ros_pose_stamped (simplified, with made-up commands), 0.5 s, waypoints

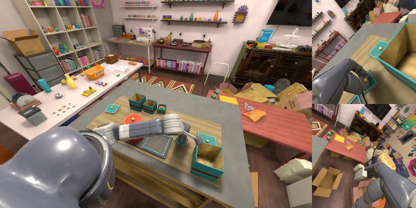R 560 -404 382, 0 0 -100, 97 -25 -1, 96, tips 15 -12 123, 21 106 124, 4 106 125, -13 107 122, -28 104 102. L 466 139 54, -1 0 -100, -100 5 1, 4, tips 15 -35 124, 24 -54 126, 6 -54 125, -10 -40 62, -21 -39 56. Base. Head 36 40. Camera 103 49 587, 62 45 -64, 58 -81 0
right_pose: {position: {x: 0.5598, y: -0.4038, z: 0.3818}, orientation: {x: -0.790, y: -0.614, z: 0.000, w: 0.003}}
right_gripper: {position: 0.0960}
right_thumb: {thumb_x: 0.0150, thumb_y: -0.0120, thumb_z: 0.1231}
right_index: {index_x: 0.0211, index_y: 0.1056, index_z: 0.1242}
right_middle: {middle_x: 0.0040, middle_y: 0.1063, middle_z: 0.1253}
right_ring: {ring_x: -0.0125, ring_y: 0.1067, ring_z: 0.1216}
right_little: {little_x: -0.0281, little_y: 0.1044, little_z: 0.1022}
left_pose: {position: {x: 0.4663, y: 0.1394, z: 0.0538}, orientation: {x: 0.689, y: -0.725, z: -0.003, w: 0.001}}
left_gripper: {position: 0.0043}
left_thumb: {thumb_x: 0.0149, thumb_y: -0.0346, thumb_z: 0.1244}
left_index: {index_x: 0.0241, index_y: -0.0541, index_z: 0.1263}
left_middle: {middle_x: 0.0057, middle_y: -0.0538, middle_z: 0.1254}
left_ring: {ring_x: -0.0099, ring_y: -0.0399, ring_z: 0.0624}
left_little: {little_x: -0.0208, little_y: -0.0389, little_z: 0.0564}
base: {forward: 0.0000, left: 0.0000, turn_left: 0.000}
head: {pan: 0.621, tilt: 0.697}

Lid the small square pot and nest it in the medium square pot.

right_pose: {position: {x: 0.5599, y: -0.4037, z: 0.3820}, orientation: {x: -0.790, y: -0.614, z: 0.001, w: 0.003}}
left_pose: {position: {x: 0.5247, y: 0.2270, z: 0.0992}, orientation: {x: 0.733, y: -0.680, z: -0.002, w: 0.003}}
left_gripper: {position: 0.0000}
left_thumb: {thumb_x: 0.0169, thumb_y: -0.0470, thumb_z: 0.1206}
left_index: {index_x: 0.0218, index_y: -0.0453, index_z: 0.1233}
left_middle: {middle_x: 0.0055, middle_y: -0.0486, middle_z: 0.1233}
left_ring: {ring_x: -0.0099, ring_y: -0.0404, ring_z: 0.0581}
left_little: {little_x: -0.0203, little_y: -0.0398, little_z: 0.0531}
base: {forward: 0.0000, left: -0.0001, turn_left: 0.000}
head: {pan: 0.618, tilt: 0.697}
